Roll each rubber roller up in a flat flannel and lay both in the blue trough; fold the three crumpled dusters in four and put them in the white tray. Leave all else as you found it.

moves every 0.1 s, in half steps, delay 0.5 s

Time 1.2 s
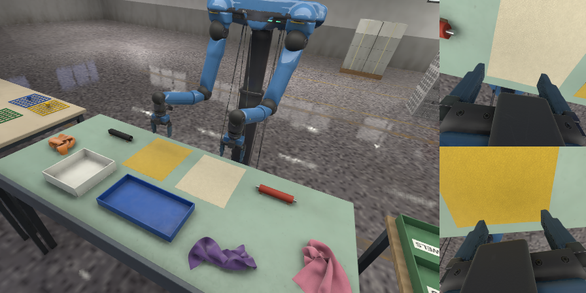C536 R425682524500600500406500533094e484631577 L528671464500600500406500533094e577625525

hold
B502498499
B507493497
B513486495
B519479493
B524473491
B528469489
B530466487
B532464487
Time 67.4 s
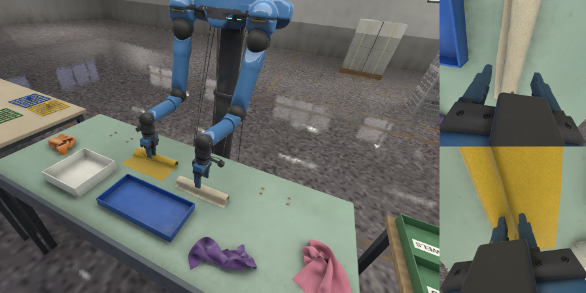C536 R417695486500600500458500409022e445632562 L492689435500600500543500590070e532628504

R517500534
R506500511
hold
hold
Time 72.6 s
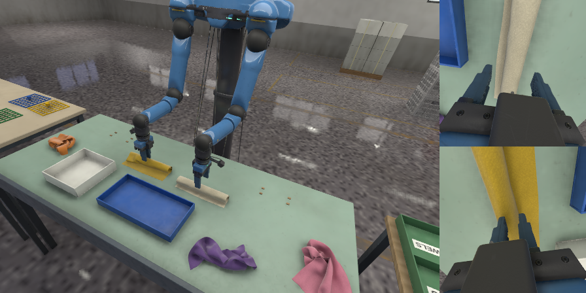C536 R413693478500600499458499409022e441630552 L492689435500600500543500590070e532628504

hold
hold
hold
R499506498500500500496
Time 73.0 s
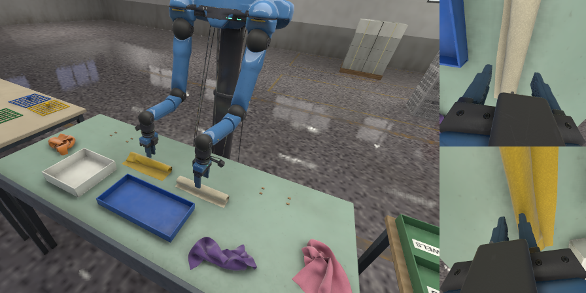C536 R417693487500600499458500409022e444632561 L492688435500600500543500590070e532628504

R499512496500500500492
R498514494
R498514494
R498508494
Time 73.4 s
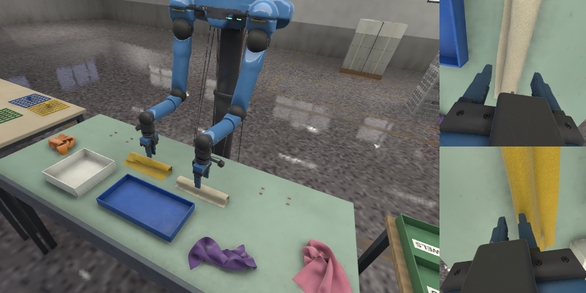C536 R417694486500600500458500409022e445632562 L492689435500600500543500590070e532628504

R496502493
R494502487
R493502484
R490502482
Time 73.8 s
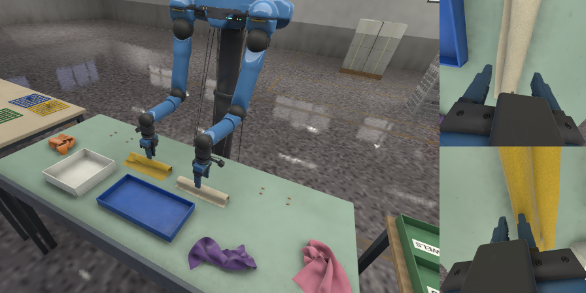C536 R417696485500600500458500409014e444632561 L492688435500600500543500590070e532628504

R490502482
R492502482
R490502482
R490502482
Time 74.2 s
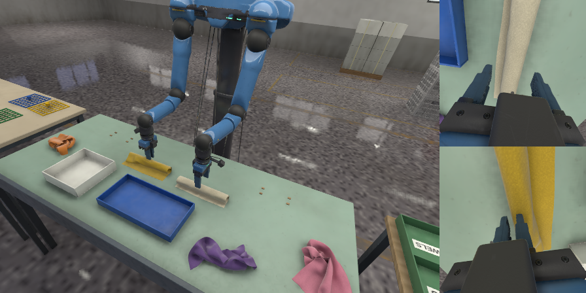C536 R416696483500600499458499409014e443632559 L492688435500600500543500590070e532628504

R490504482
R491504484
R491504484
R490502482
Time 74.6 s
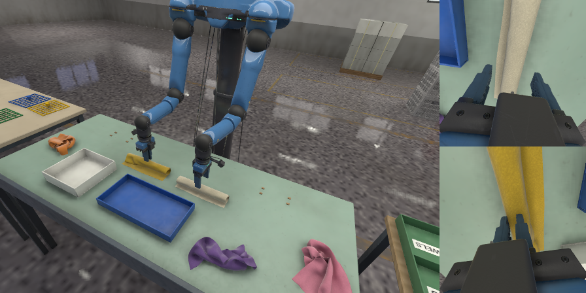C536 R414696479500600499458499409014e442630554 L492688435500600500543500590070e532628504

R490500482
R490502482
R490502482
R490502482
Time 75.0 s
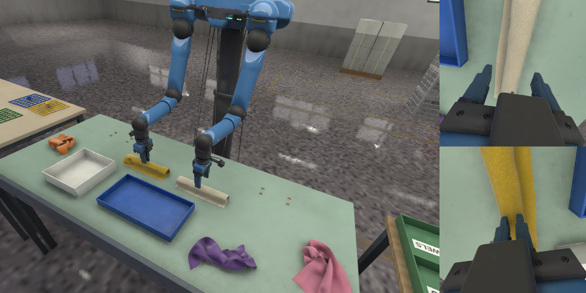C536 R412696475500600500458500409014e440629550 L492688435500600500543500590070e532628504

R490502482
R493502484
R494502489
R495502491
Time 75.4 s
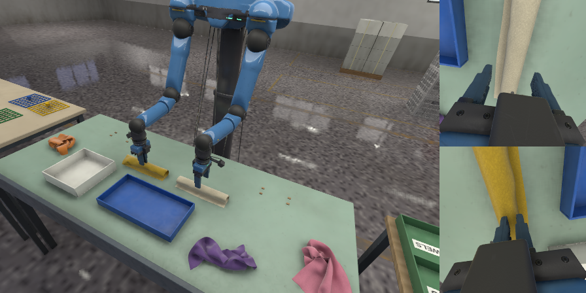C536 R410696471500600500458500409014e438627545 L492688435500600500543500590070e532628504

R496502495
hold
hold
R500498500
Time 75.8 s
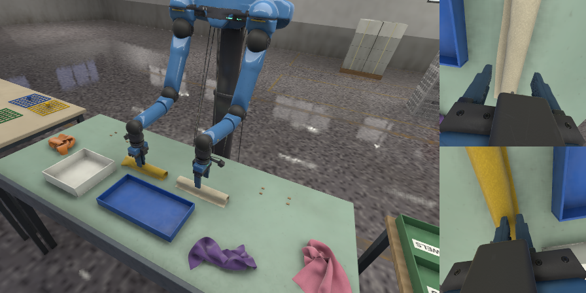C536 R408696467500600500458500409014e436624541 L492688435500600500543500590070e532628504

R500492500
R501486502
R502484506
R507488515
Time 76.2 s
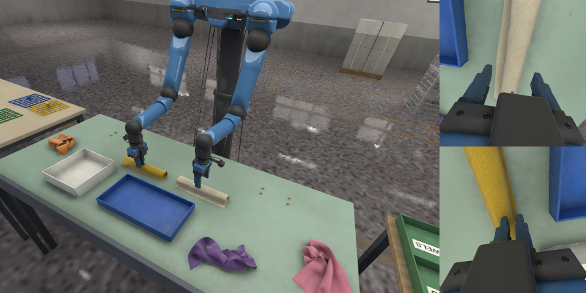C536 R408696466500600500458500409014e436624539 L492688435500600500543500590070e532628504

R512494523
R517498534
R520500542
R517502539
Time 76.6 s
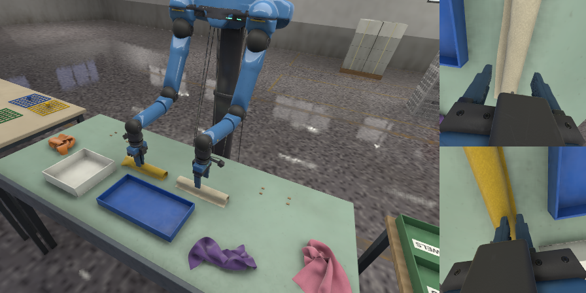C536 R408694466500600500458500409014e436624540 L492689435500600500543500590070e532628504

R512502530
R507502515
hold
hold
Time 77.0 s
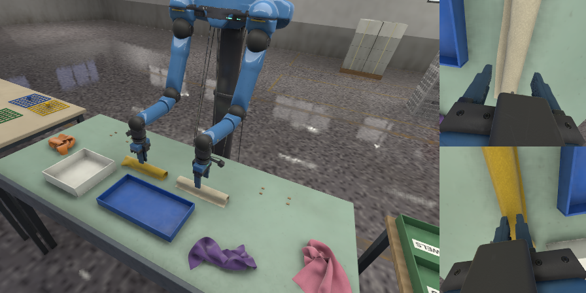C536 R411693472500600499458500409014e438627546 L492689435500600500543500590070e532628504

hold
L502504506500500500488
R500500500 L506506513500500500472
R499500498 L509508516
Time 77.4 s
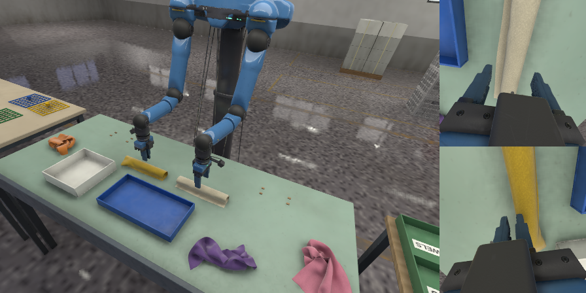C536 R413693477500600499458499409014e441630552 L492688435500600500543500590070e532628504

R499500496 L509508516500500500460
L509510514500498500460
R499500496 L509512514500498500466
L506510513
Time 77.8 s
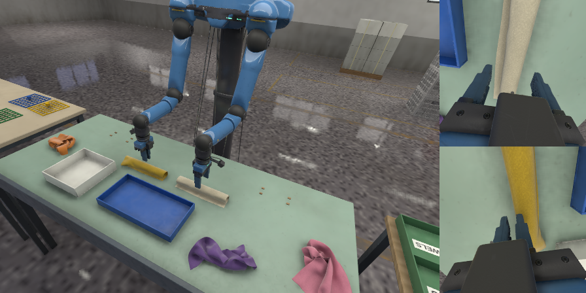C536 R413694477500600500458500409014e441629552 L493689436500600500543500590070e532628505

R499502498 L506512511
R500506500 L503514510
R500510500 L502516506
R501512502 L501516504
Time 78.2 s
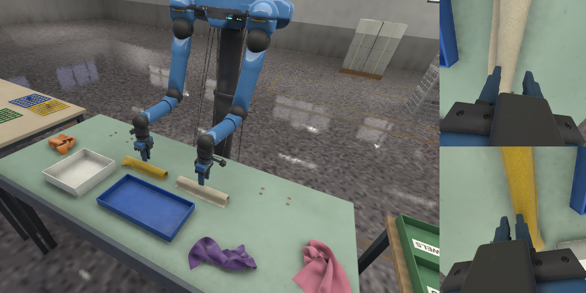C536 R413694477500600500458500409014e441629552 L495691439500600500542500591033e534629508

R500512500 L503514501
R497508497 L499506496
R496504495 L498502492
R495502491 L493502485
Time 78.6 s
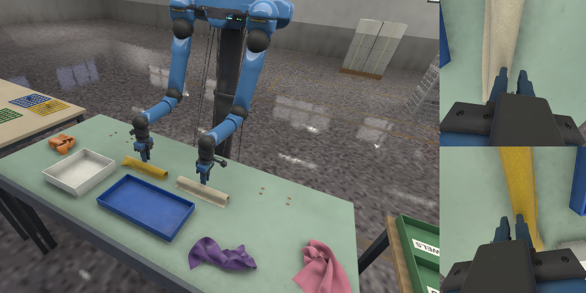C536 R413695476500600500458500409014e440629551 L496694441500600500542500591020e535630510

R493502485 L491500480
R493502484 L491502480
R491502484 L491502480
R491502486 L491502480
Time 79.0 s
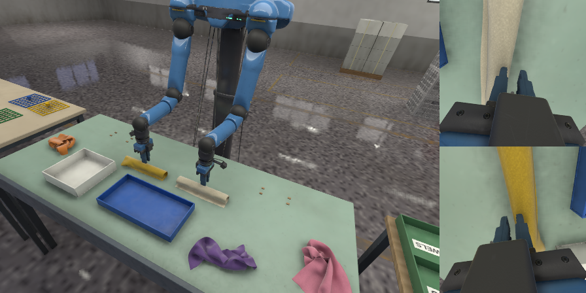C536 R412696476500600499458499409014e440629550 L496696441500600500542500591020e535630510

R493502485 L491502480
R493502485 L492502482
R491502484 L492502482
R491502484 L491504480
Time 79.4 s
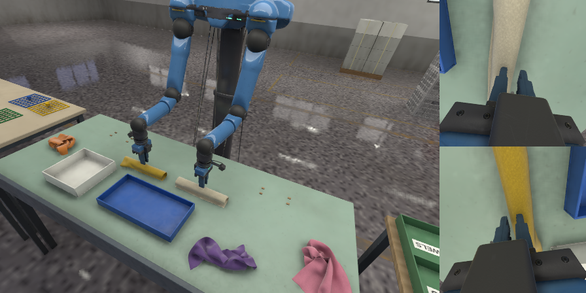C536 R411696473500600499458499409014e439628548 L494696438500600500542500591020e533629507

R493502485 L489504480
R493502485 L489504480
R491504484 L491500480
R491502484 L491498480
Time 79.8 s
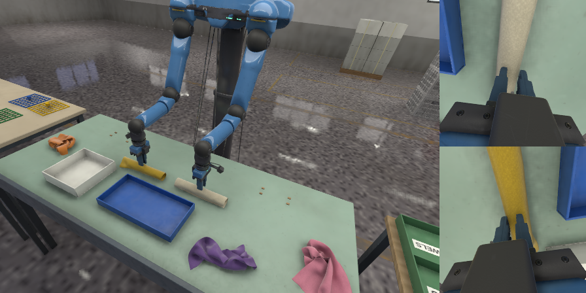C536 R409696469500600499458500409014e438626544 L492696433500600500542500591020e531627502

R493502484 L491500478
R493502484 L491502478
R493502484 L491502480
R493502484 L491504480
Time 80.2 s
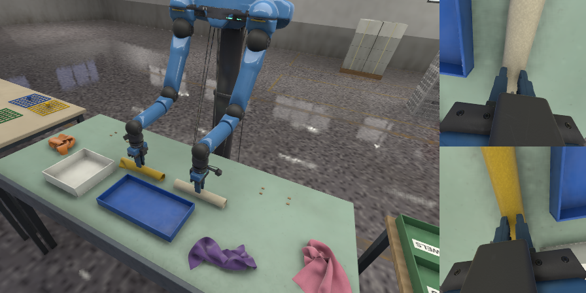C536 R408696466500600500458500409014e436624540 L490696428500600500542500591021e528624498

R493502484 L489504478
R493502484 L491504480
R493502485 L491504480
R494502487 L493504484
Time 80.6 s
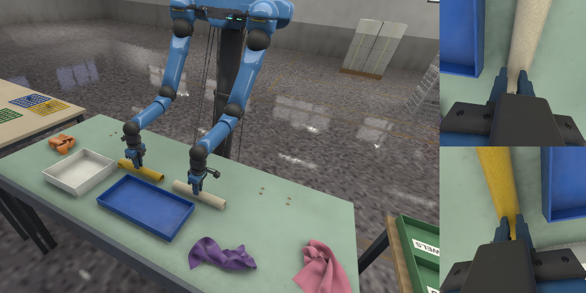C536 R406696463500600500458500409014e434621536 L488696425500600500542500591020e526621493

R494502489 L494504487
R496502493 L495504491
R496502495 L498504494
hold
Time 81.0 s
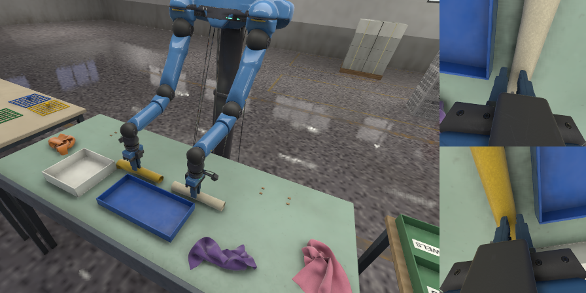C536 R404696459500600500458500409014e433618532 L486696420500600500542500591020e523617488

hold
R500502500
L500502500
R500498500 L500498500
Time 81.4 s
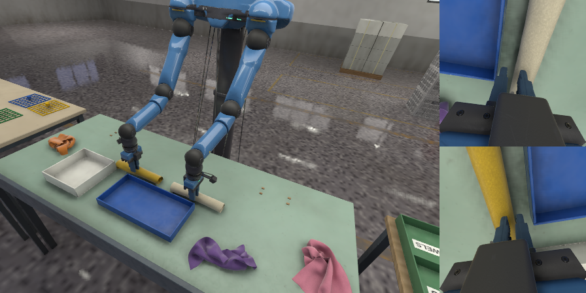C536 R404696457500600500458500409014e431616529 L484696417500600500542500591020e521614484

R501492502500500500516 L500494500500500500510
R501488502 L501488502
R504486505500500500531 L502484506500500500524
R506488511 L506486513
R506490513500500500537 L509490520500500500539
